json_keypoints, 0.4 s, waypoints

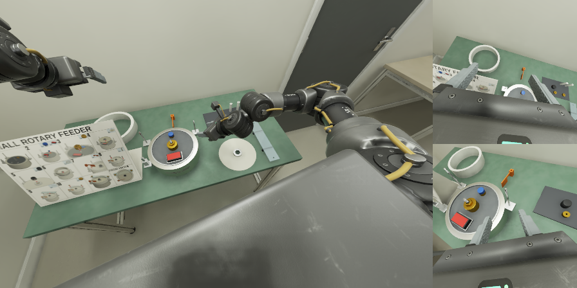R 514 -146 976, 65 38 -65, 51 -86 0, 59. L 604 179 1234, 74 -4 -67, -5 -100 0, 110. Base. Camera 116 -30 1474, 51 -22 -83, -40 -92 0
{"right": {"points": [436.0, -191.7, 1054.1, 494.3, -111.8, 975.6, 534.3, -179.4, 975.7]}, "left": {"points": [514.8, 183.0, 1314.0, 600.2, 113.6, 1233.3, 607.2, 243.4, 1233.7]}, "base": [0.0, 0.0, 0.000]}

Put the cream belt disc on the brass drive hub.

{"right": {"points": [388.8, -273.3, 1027.3, 439.8, -190.7, 946.6, 484.2, -255.5, 946.5]}, "left": {"points": [514.4, 183.9, 1314.1, 599.8, 114.6, 1233.4, 606.6, 244.4, 1233.8]}}
